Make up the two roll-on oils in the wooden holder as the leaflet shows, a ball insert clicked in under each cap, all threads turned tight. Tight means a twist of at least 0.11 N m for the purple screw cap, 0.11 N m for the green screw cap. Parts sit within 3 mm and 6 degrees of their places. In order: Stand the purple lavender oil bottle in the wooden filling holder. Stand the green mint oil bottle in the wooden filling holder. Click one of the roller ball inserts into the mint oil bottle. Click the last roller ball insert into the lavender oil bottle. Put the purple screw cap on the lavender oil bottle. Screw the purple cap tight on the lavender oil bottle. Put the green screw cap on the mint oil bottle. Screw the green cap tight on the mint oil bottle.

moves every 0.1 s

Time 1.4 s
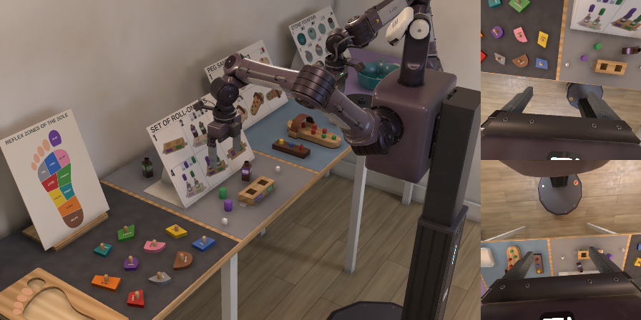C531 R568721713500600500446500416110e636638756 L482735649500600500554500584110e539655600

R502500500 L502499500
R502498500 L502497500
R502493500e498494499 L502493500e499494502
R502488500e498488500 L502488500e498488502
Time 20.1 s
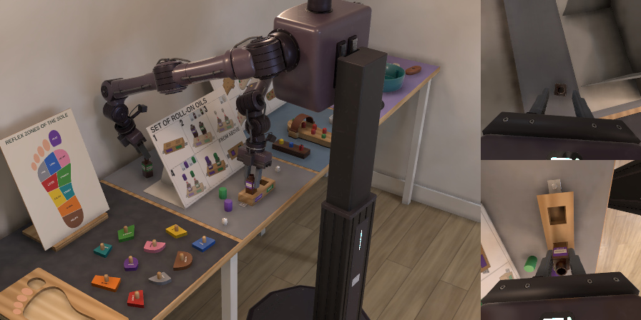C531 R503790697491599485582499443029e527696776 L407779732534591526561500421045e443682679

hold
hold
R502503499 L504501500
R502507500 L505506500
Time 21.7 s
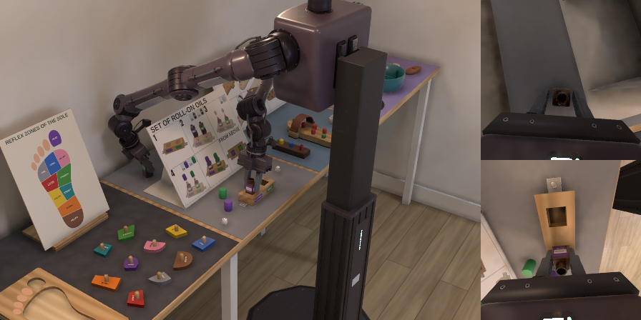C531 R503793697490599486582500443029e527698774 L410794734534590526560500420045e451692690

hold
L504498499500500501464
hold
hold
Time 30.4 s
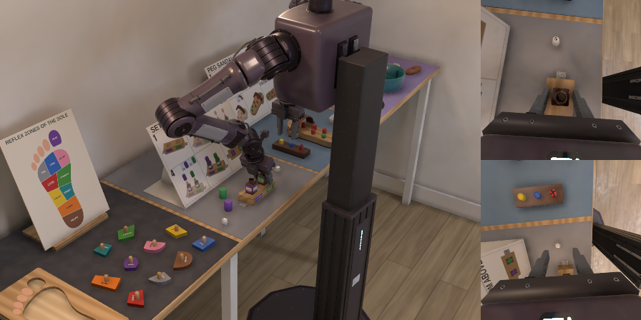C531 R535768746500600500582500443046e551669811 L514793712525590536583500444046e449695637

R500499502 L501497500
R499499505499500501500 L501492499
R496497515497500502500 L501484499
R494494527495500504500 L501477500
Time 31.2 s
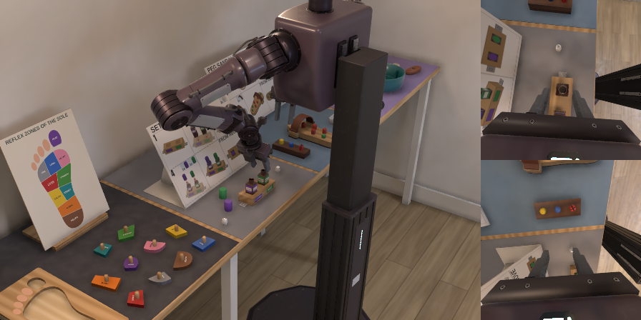C531 R534763768491599486582499443046e591660819 L509779709524590536583501444046e448685629

R527496531494500505500 L463491466
R529504522496500503500 L458495460
R522511515498500502500e536508484 L460501454498500501500
R513514509499500501500e517509491 L466506450495500503500
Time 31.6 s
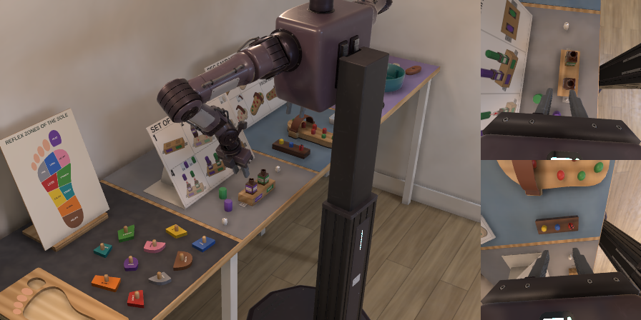C531 R544763779486597480582500443046e618662812 L495776695524590536583501444032e456669609

R505511504e504506498 L473511446489500507500
R501506502 L480514443483500511500
R501502500 L486516448481500513500
L491518457483500513500
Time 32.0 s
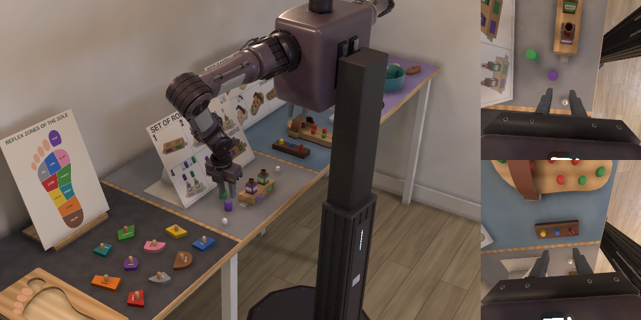C531 R546767781485597479582500443046e619664811 L483782668510599514583500444032e462663603

L495519470487500510500
L498517483492500506500
R500500500 L500511493
L501505498499500501500
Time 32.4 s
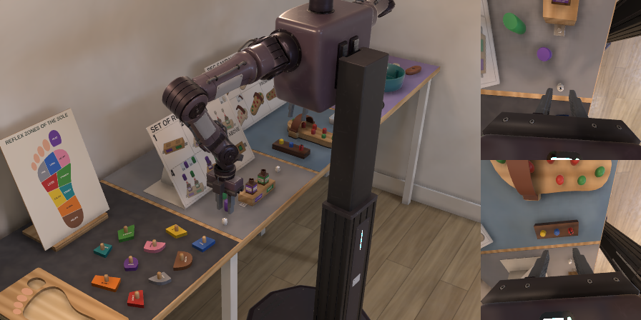C531 R546767781485597479582500443046e619664811 L481789660500600501583500444032e459667606

L501502499
hold
hold
hold
L500501499
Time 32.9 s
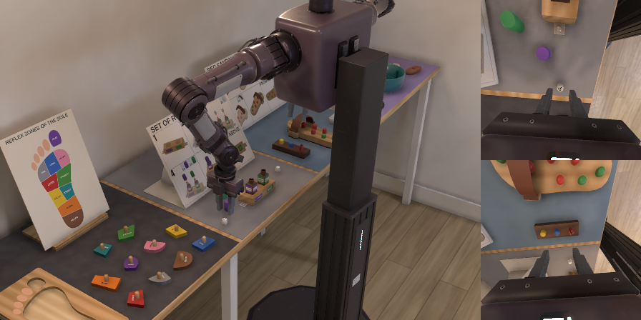C531 R546767781485597479582500443046e619664811 L481790659500600500583500444032e459668606

L499504499
L499511498
L500516498500501500500
L500517498
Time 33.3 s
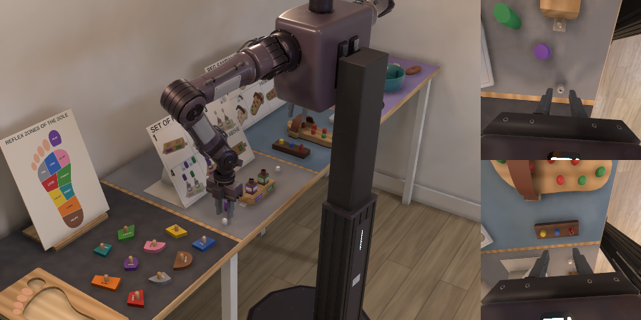C531 R546767781485597479582500443046e619664811 L481794659500600500582500443032e457670608

L500515499
L500509499
L501504499
L501501499500500500500
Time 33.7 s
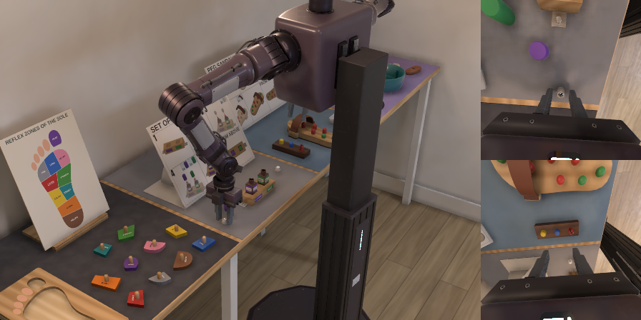C531 R546767781485597479582500443046e619664811 L481799658500600500582500443032e456673610

hold
hold
L500500500500500500468
hold
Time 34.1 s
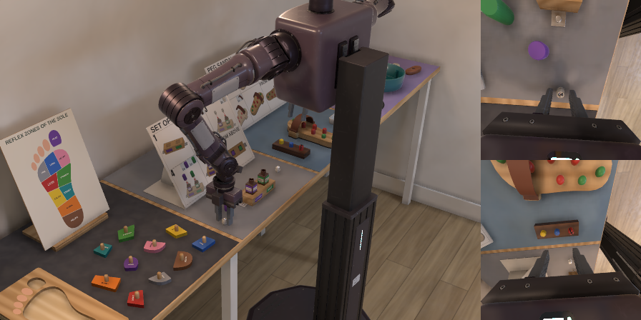C531 R546767781485597479582500443046e619664811 L481799658500600500582500443032e456673610

hold
hold
hold
hold
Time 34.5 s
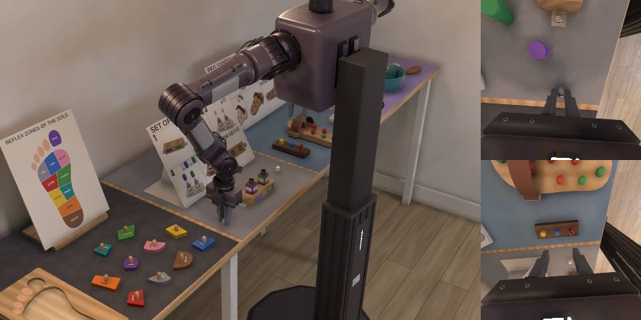C531 R546767781485597479582500443046e619664811 L481799658500600500582500443014e456673610

hold
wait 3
L501497500
L501493500
L500484503
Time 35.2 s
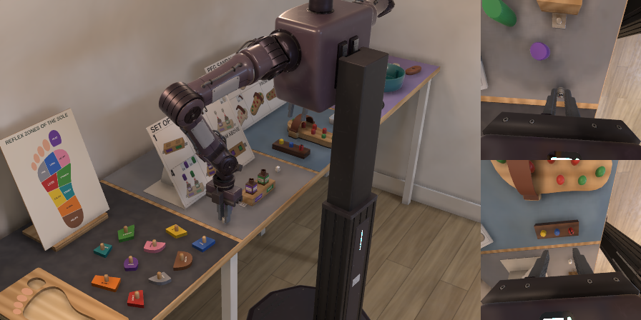C531 R546767781485597479582500443046e619664811 L481797659500600500582500443014e456672610

L499475509501500499500
L495471521502500498500
L492471535504499497500
L496476546505500496500e486505517
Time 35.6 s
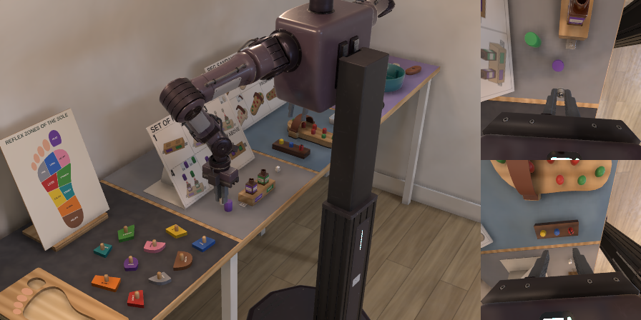C531 R546767781485597479582500443046e619664811 L478785671504600505583500443014e457669608

L504481551505500496500
L517481549
L531479544500500500500
L539479539499500502500
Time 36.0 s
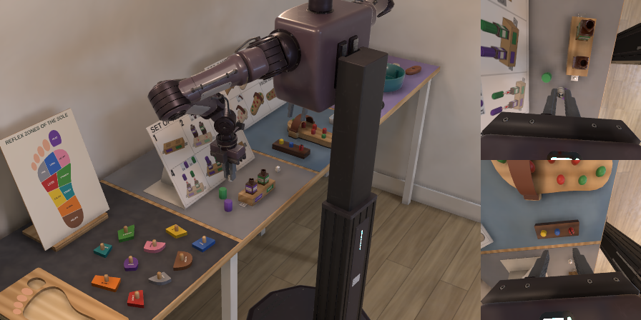C531 R546767781485597479582500443046e619664812 L487776692506600508582500443014e447676624

L542480534498500502500
L541482530497500502500e488523587
L539485527496499503500e494513596
L534490523496499502500e503499590
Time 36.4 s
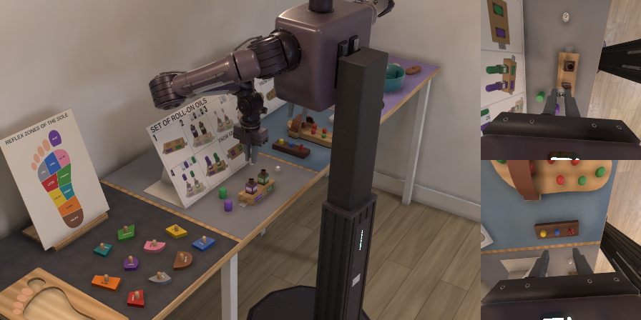C531 R546767781485597479582500443046e619663811 L504769706502600503582500443014e441686661

L529495518497500502500e510491576
L523500512498500502500e511490557
L516505507e510491537
L508505502e505492518
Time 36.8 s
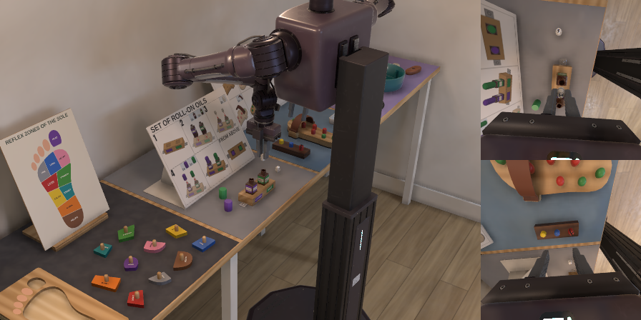C531 R546767781485597479582500443046e619664811 L512769711500600500582500443014e445682687

L502504500e502494507
Le500496502
hold
hold
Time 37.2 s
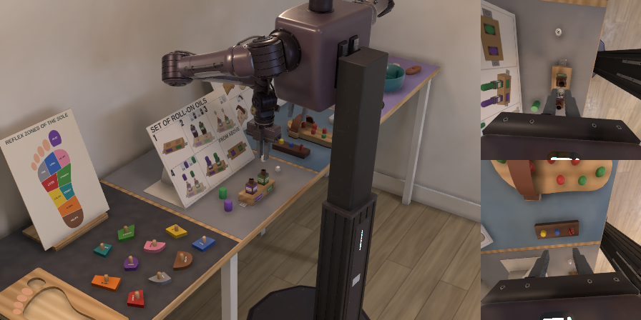C531 R546767781485597479582500443046e619664811 L513770711500600500582500443014e446681689

hold
hold
hold
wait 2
L501505497
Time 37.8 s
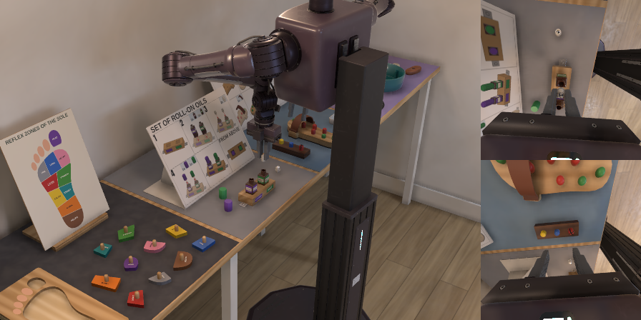C531 R546767781485597479582500443046e619664811 L513770711500600500582500443014e446681689

L501510497501500499500
L500513497
L500513498
L500512499
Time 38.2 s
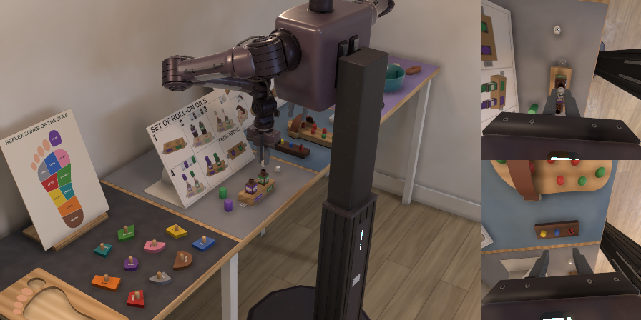C531 R546767781485597479582500443046e619664811 L513776711501600501582500443014e446684687

L500510499
L500508498
L500506498
L500504499
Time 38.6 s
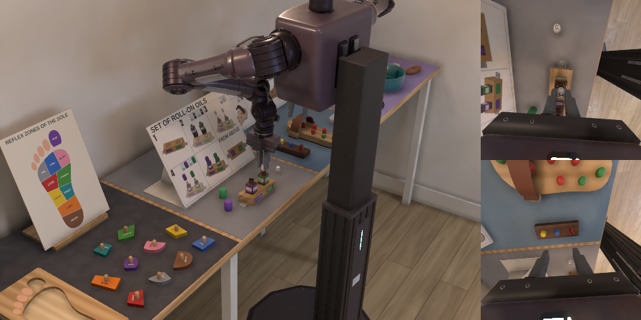C531 R546767781485597479582500443046e619664811 L513780711501600501582500443014e446686686

L500503499
hold
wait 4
L500499498
hold
